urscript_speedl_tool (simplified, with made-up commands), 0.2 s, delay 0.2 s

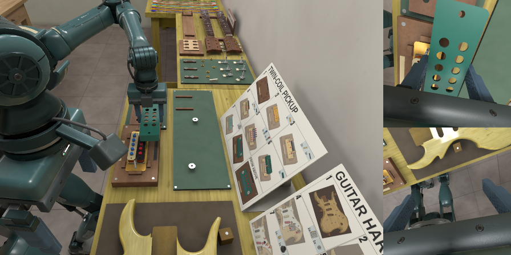R -148 308 177, 0 100 0, -7 0 -100, 110. L -106 524 601, 2 100 -1, 100 -2 6, 58. Base. Camera 1471, 3 68 73, 100 -5 0

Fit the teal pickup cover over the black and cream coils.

right: speedl(in_tool([0.000, 0.000, 0.000, 0.00, 0.00, 0.00]), a=5)
right: rq_move(0)
left: speedl(in_tool([-0.110, -0.057, 0.025, 0.05, 0.01, 0.00]), a=5)
left: rq_move(127)
set_base([0.000, 0.000, 0.00])
